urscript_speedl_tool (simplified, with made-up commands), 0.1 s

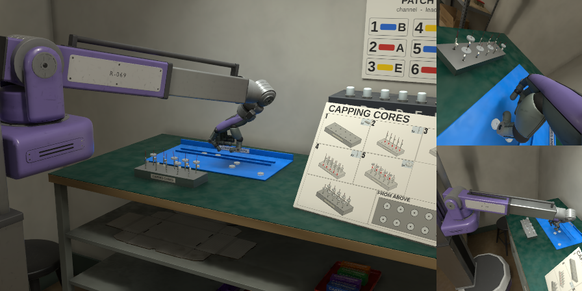R 24 486 1719, -2 100 -1, -96 -1 29, 11, tips 17 27 104, 17 69 106, 7 36 87, -8 31 78, -18 32 70. Base. Camera 1341, 0 26 97, 100 0 0

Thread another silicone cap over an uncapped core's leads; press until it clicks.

speedl(in_tool([-0.026, -0.058, 0.112, -0.01, -0.02, 0.07]), a=5)
rq_move(226)
set_thumb([0.000, 0.000, 0.000])
set_index([0.000, 0.000, 0.000])
set_middle([0.000, 0.000, 0.000])
set_ring([0.000, 0.000, 0.000])
set_little([0.000, 0.000, 0.000])
set_base([0.000, 0.000, 0.00])
